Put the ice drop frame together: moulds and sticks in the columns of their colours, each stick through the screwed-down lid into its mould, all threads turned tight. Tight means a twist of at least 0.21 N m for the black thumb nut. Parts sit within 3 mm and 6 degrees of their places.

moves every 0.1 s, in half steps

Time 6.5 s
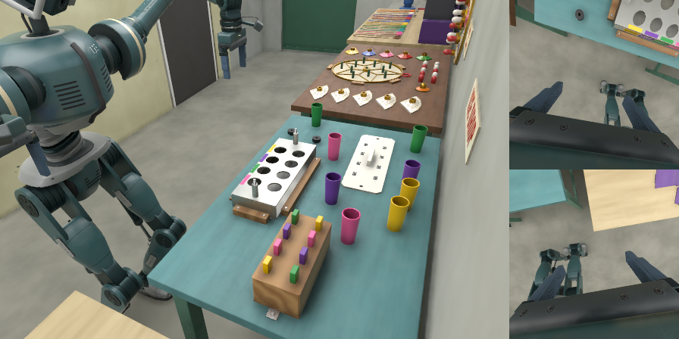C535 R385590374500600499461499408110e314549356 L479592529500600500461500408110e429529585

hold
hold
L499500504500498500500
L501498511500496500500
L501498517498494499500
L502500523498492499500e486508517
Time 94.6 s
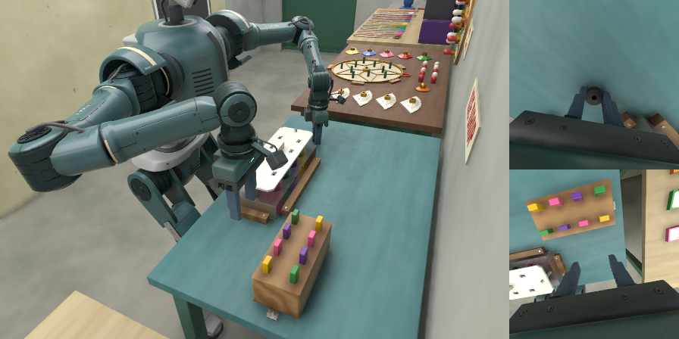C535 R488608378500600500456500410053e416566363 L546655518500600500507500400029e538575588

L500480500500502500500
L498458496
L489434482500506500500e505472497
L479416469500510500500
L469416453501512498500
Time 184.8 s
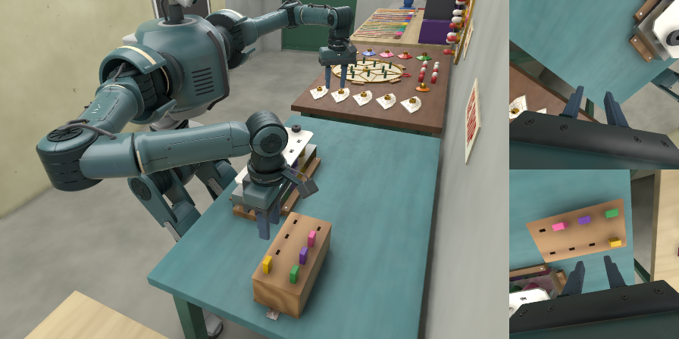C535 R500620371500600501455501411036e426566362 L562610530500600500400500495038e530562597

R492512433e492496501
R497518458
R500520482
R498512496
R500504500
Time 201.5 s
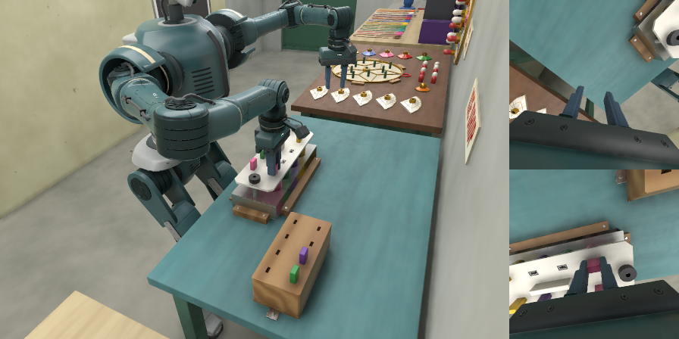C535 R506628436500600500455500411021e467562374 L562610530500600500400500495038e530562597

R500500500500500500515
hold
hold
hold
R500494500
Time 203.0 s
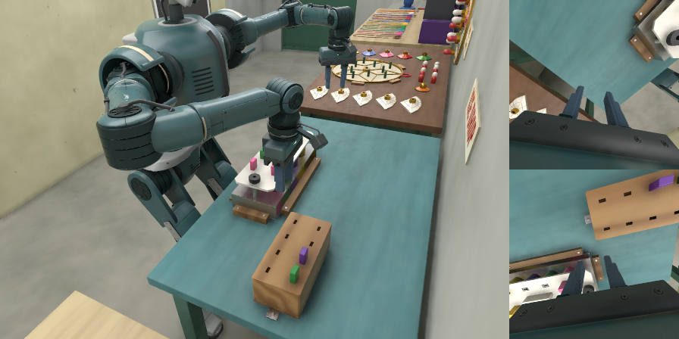C535 R511618405500600501455501411036e447560366 L562610530500600500400500495038e530562597

R517502391
R515506392
R515506392
R516508398
R514512409
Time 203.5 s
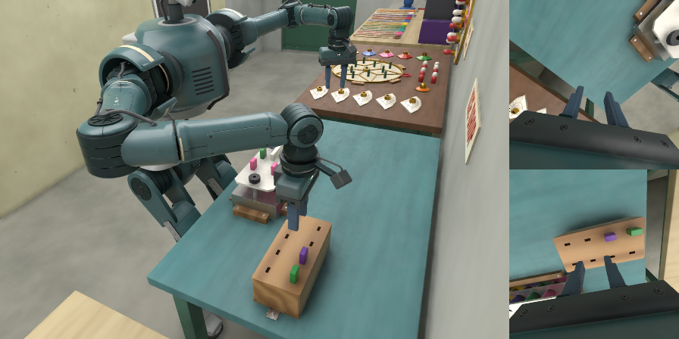C535 R515619376500600501455501411036e441562364 L562610530500600500400500495038e530562597

R510518432497498500500
R507522464
R503522487
hold
hold
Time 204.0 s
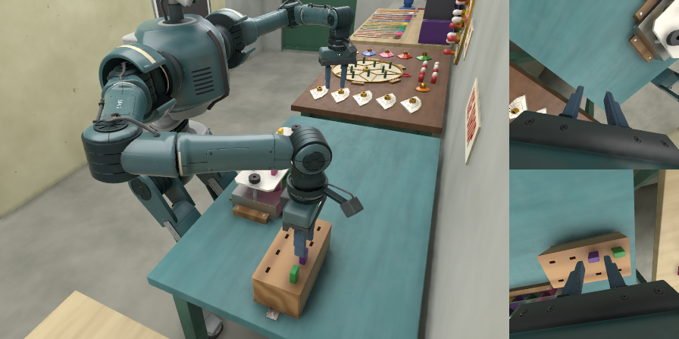C535 R516624366499600500456500410036e442564364 L562610530500600500400500495038e530562597

hold
hold
hold
R500522500
R502542501e504506501
R502546501
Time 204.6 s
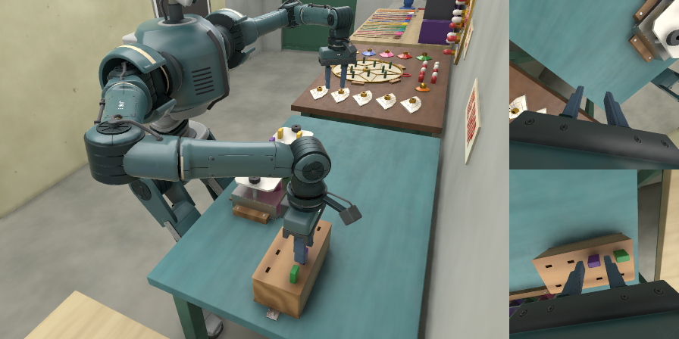C535 R517630366500600500456500410036e443565364 L562610530500600500400500495038e530562597

R500536500
R498522499
hold
hold
hold
R499500502501500498482
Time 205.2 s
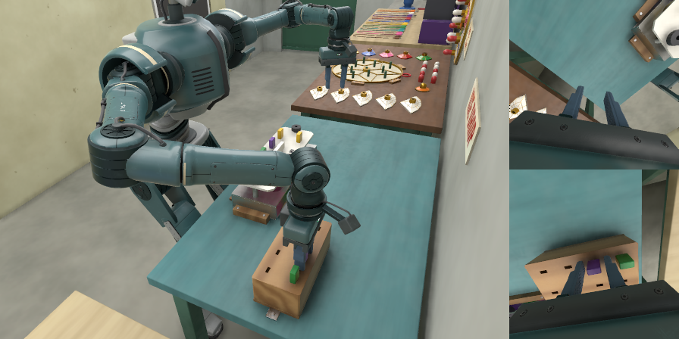C535 R517634366500600500456500410036e443567364 L562610530500600500400500495038e530562597

hold
R500500500
hold
hold
hold
R500492500500500500496
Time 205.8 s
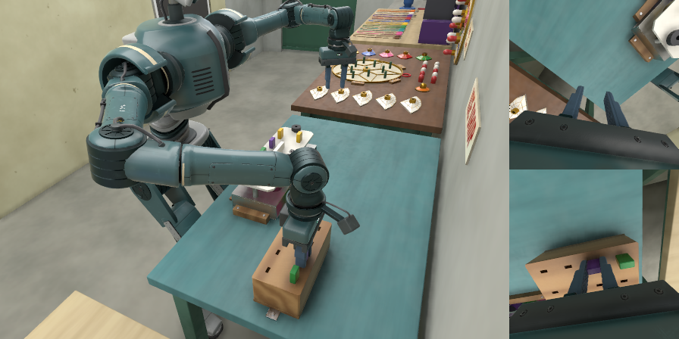C535 R516634366500600500456500410021e443567364 L562610530500600500400500495038e530562597

R500480500
R500460500
R500438500499500502500
R501432498
R503438500
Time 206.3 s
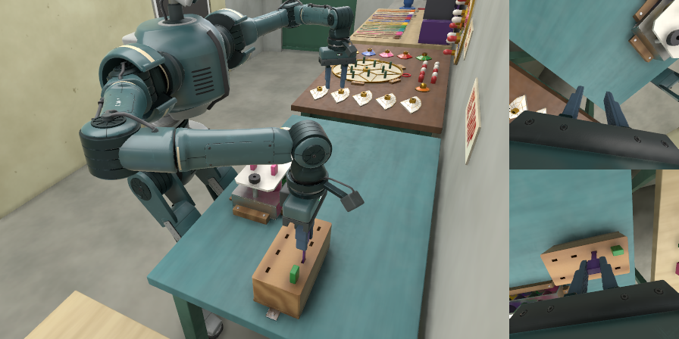C535 R517620366500600500456500410021e442563364 L562610530500600500400500495038e530562597

R501450514
R500464537
R502474565
R504480590
R507482603e525484508
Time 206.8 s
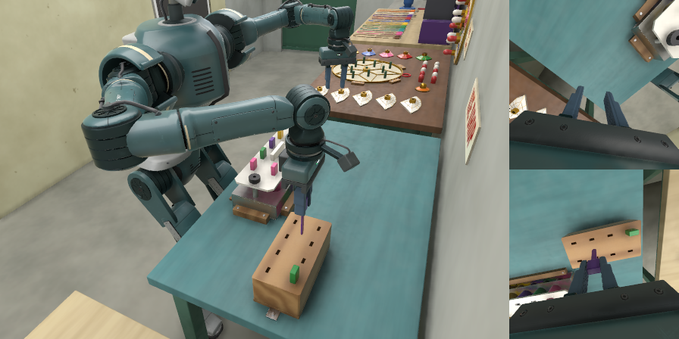C535 R517611382500600500456500410021e444559365 L562610530500600500400500495038e530562597

R506484607e531482510
R506486607e536484513
R506486607e545484518
R506488607e548484520
R506488607503500500500
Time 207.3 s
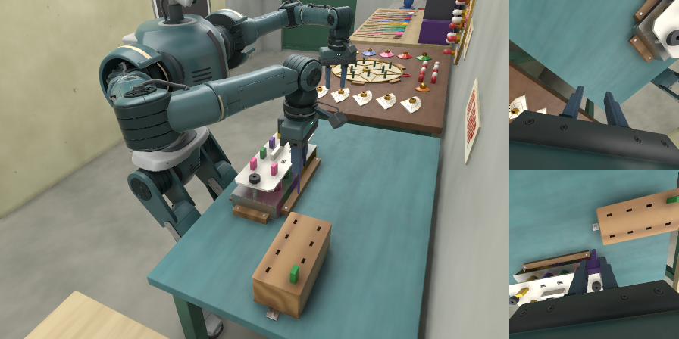C535 R519607412500600499456499410021e456555369 L562610530500600500400500495038e530562597

R506488607
R504490606502500501500
R506492607
R506494607e565482550
R505494609e566480559
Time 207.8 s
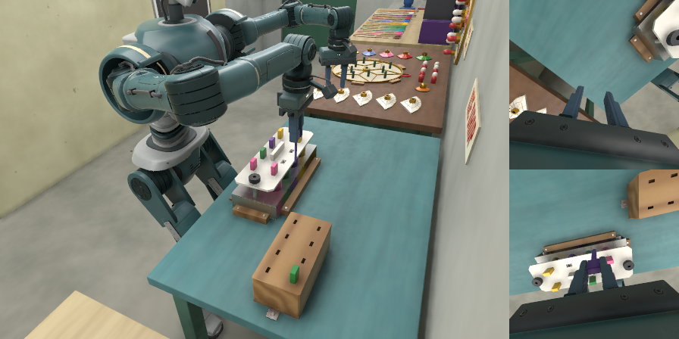C535 R520605442500600500456500410021e473551381 L562610530500600500400500495038e530562597

R506496607e563484564
R505500596
R504504579
R504510554
R502520525
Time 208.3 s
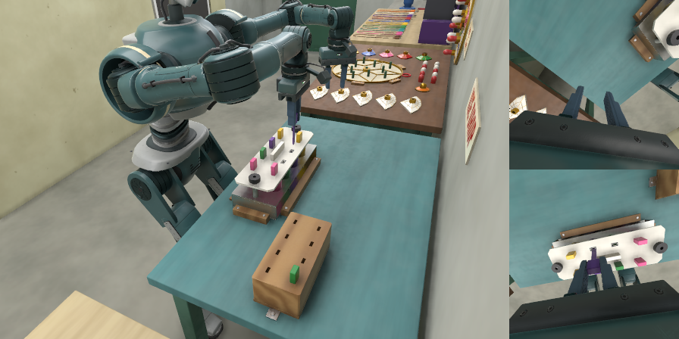C535 R522606463500600500456500410021e487548396 L562610530500600500400500495038e530562597

R499520507
R499510502
hold
hold
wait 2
R496512502
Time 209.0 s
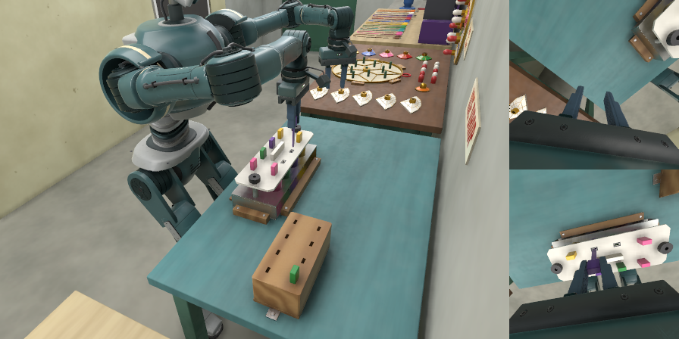C535 R521608463500600500456500410021e488550397 L562610530500600500400500495038e530562597

R493524505
R495526503
R499526502
R500536500
R500548500
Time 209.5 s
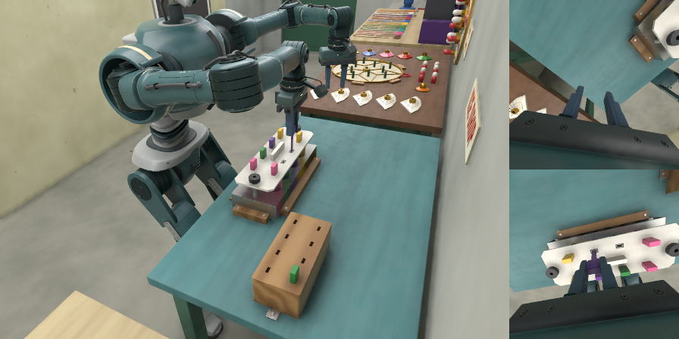C535 R521616464500600500456500410021e489554397 L562610530500600500400500495038e530562597

R500556500
R500556500
R500544500
R500528500
R500514500
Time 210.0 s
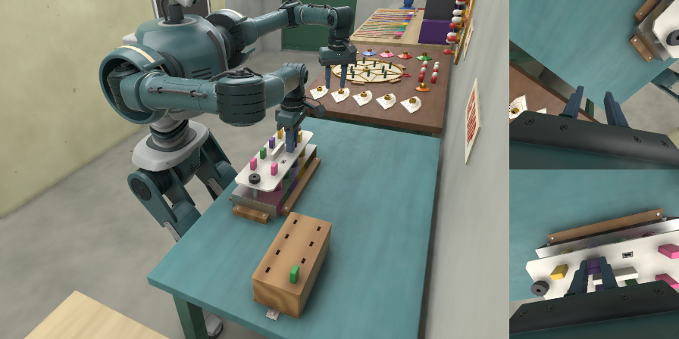C535 R521629464500600500456500410021e490560397 L562610530500600500400500495038e530562597

hold
hold
R500500500
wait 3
R500500500500500500515
hold
hold
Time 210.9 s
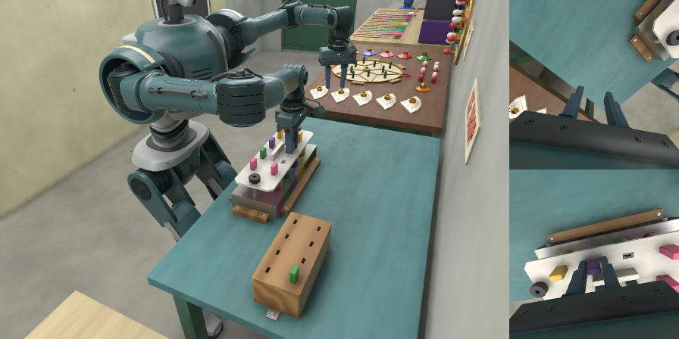C535 R521629464500600500456500410030e490561397 L562610530500600500400500495038e530562597

hold
R500494500
R500476500
R501462496
R500462487
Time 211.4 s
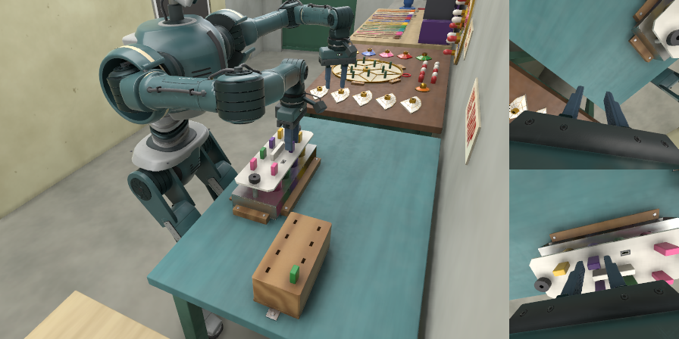C535 R521624464500600500456500410036e490558397 L562610530500600500400500495038e530562597

R497468466
R495476432
R491484406
R490488394
R491490390
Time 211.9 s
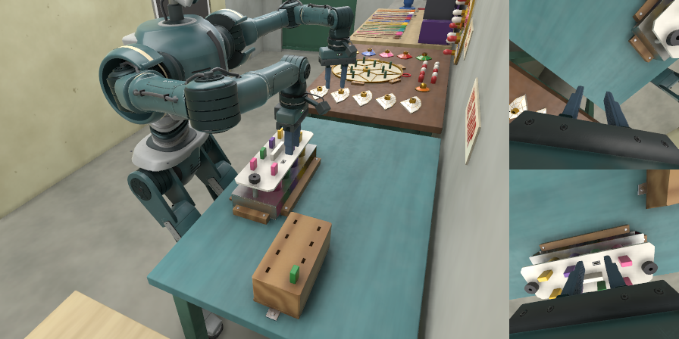C535 R519618444500600500456500410036e477556383 L562610530500600500400500495038e530562597

R491492390
R490494389e424498451
R490496389
R491496390
R491498390
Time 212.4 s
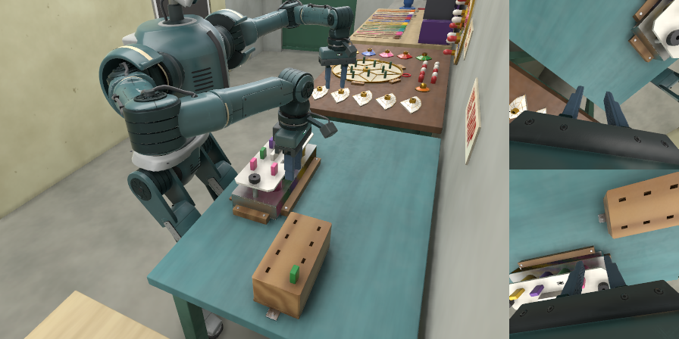C535 R516616413500600501456500410036e456557369 L562610530500600500400500495038e530562597

R491500390
R490500389
R491500387e449504486
R491502390498500499500e458500491
R491506390
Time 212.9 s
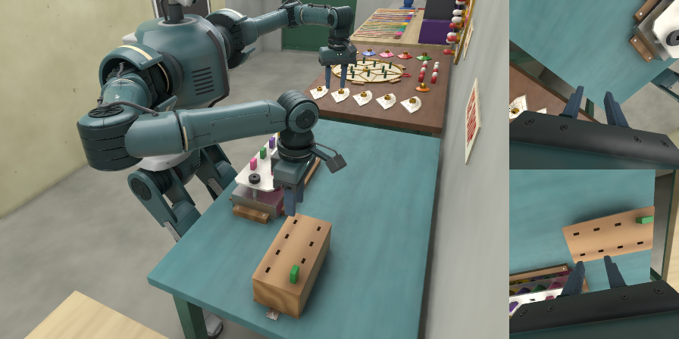C535 R513616383500600501456501410036e441559364 L562610530500600500400500495038e530562597

R491508387
R491512393
R491520406
R493524428
R497528461
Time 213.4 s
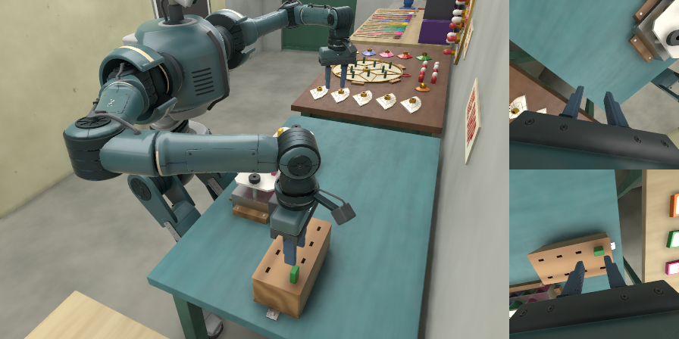C535 R511621357500600501456501410036e437563363 L562610530500600500400500495038e530562597

R500526487
R501514498
hold
hold
hold
hold
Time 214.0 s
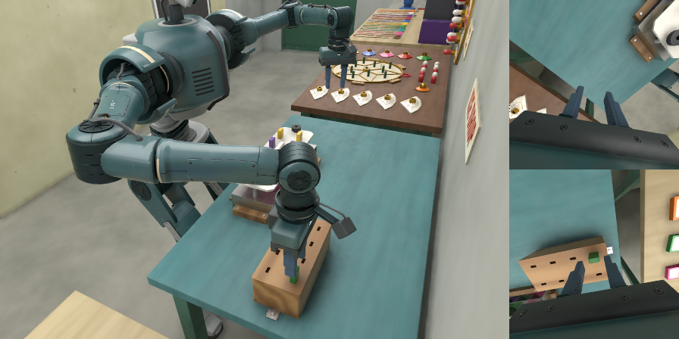C535 R511624355500600501456500410036e437564363 L562610530500600500400500495038e530562597

R499520502
R499540502
R497544500
R500536500
R502520501
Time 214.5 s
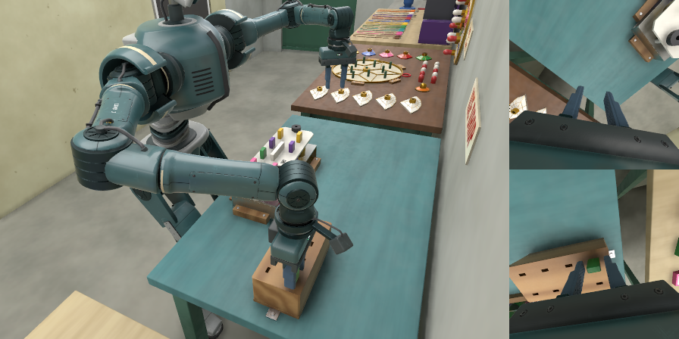C535 R511633355500600500456500410036e437567363 L562610530500600500400500495038e530562597

R500508500
hold
hold
R500500500500500500482
hold
hold
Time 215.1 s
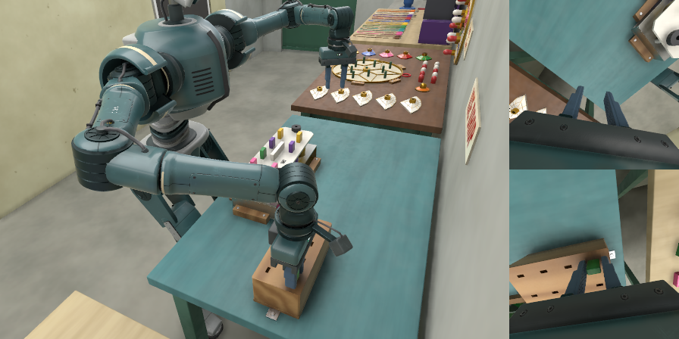C535 R511634355500600500456500410023e438567363 L562610530500600500400500495038e530562597

hold
hold
hold
R500496500500500500496
R500486500
R500470500
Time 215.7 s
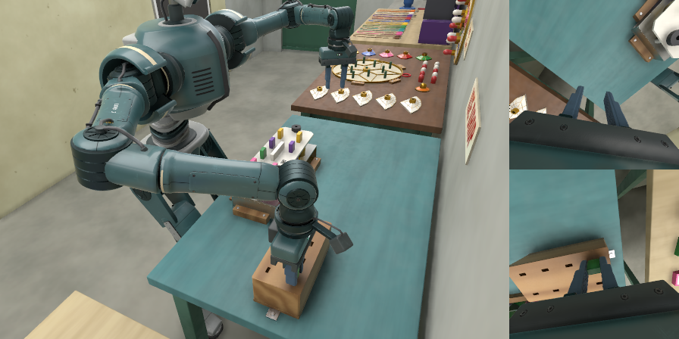C535 R511632355500600500456500410021e437567363 L562610530500600500400500495038e530562597

R500448500e497478500
R500434500e499468502
R500434500e499472502
R500444506e502482501
R502458523e502486501
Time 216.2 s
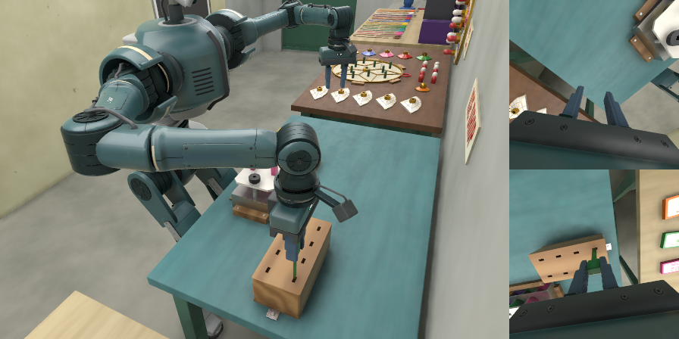C535 R511615356500600501456501410021e437560363 L562610530500600500400500495038e530562597

R502472547e500494500
R505476575e504492501
R504480598
R504482606
R506484605
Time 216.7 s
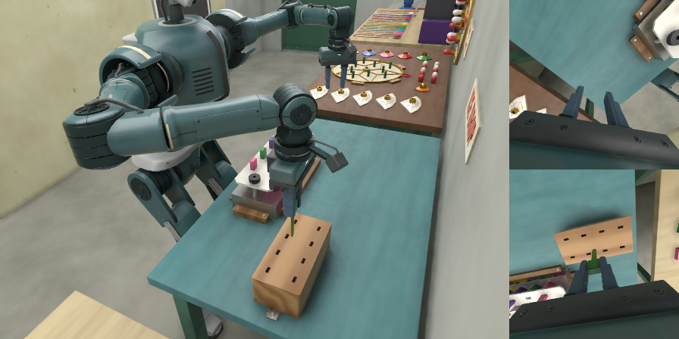C535 R512610379500600500456500410021e438558364 L562610530500600500400500495038e530562597

R504486603
R503486605
R504488606e544480513
R506490605e548476517
R504490606
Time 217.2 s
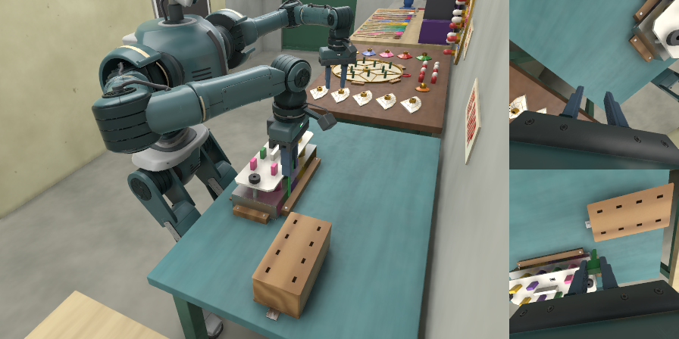C535 R513606408500600500456500410021e449554367 L562610530500600500400500495038e530562597

R504490606502500501500
R504492603
R504494606
R504496606e567478544
R504498600
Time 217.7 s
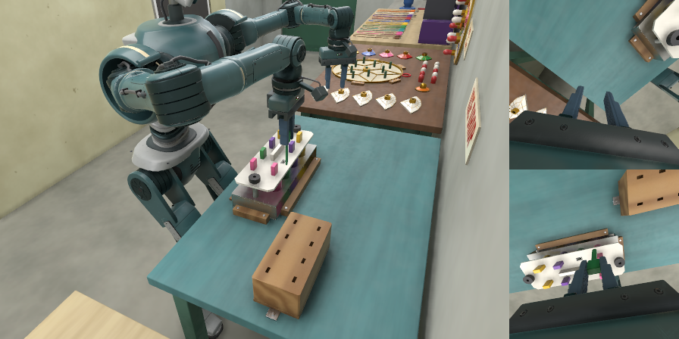C535 R514604438500600500456499410021e467549377 L562610530500600500400500495038e530562597

R504500585
R502506565
R502516538
R501522514
R500516503
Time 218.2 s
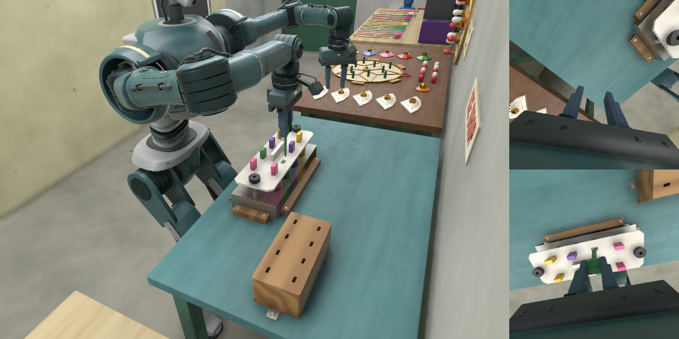C535 R515608450500600500455500410021e477548385 L562610530500600500400500495038e530562597

hold
hold
hold
R500500497
hold
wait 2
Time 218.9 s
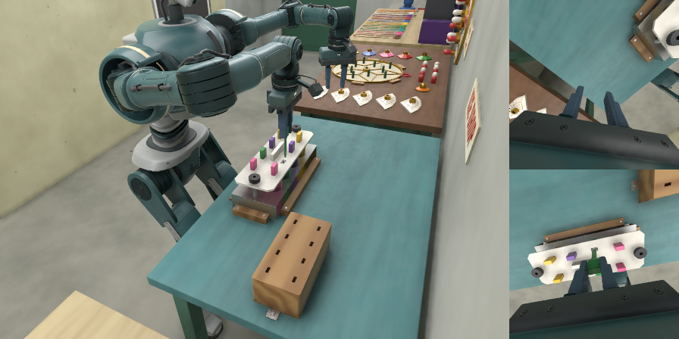C535 R515608450500600500456500410021e477549385 L562610530500600500400500495038e530562597

R495512503
R490524505
R493526502
R497526500
R500534500
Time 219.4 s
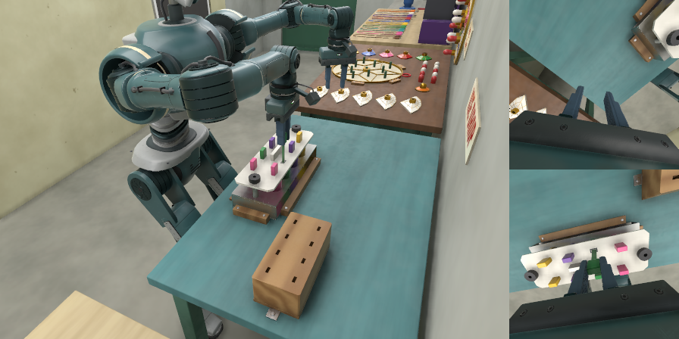C535 R513614450500600500456500410021e478551385 L562610530500600500400500495038e530562597

R500546500
R500556500e509526502
R500558500500500500500e507522501
R499546502
R500528500
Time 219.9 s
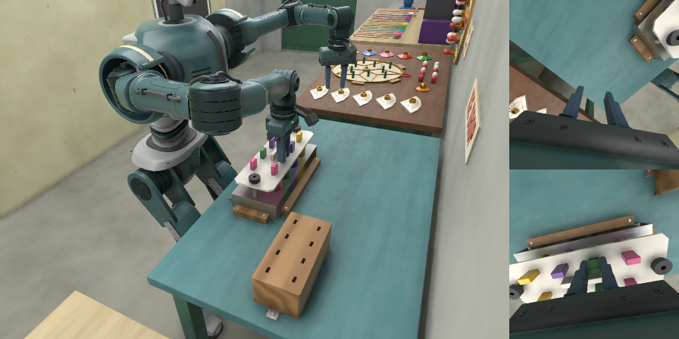C535 R513628450500600500456500410021e480558385 L562610530500600500400500495038e530562597

R500514500
hold
hold
R500500500500500500515
hold
hold
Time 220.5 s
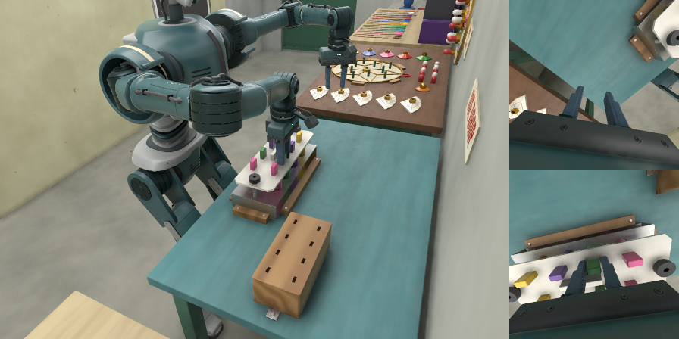C535 R513629450500600500455500410032e480559385 L562610530500600500400500495038e530562597

hold
R500490500
R500474500
R500462494
R496458489
